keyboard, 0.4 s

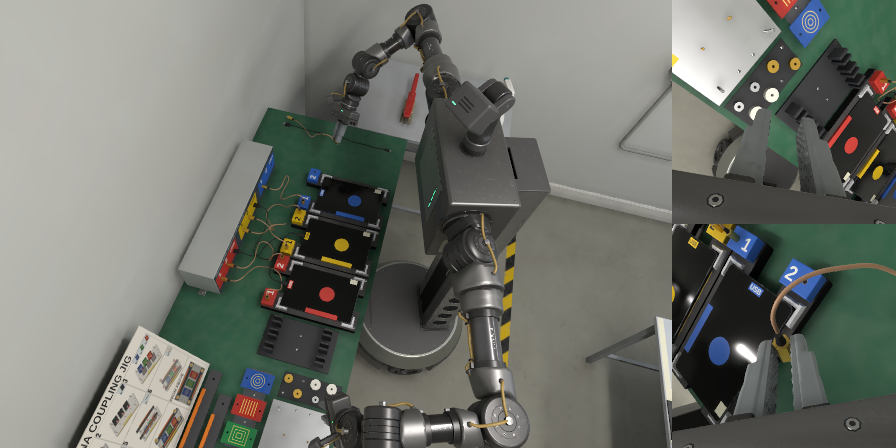R 66 1301 1154, -31 78 -55, -54 34 77, 12. L 32 1190 169, -35 88 33, -23 -42 88, 22. Base. Camera 1475, 4 86 51, 100 -5 0

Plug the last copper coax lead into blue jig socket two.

R> a56 f53 s45 q5 j23 x12
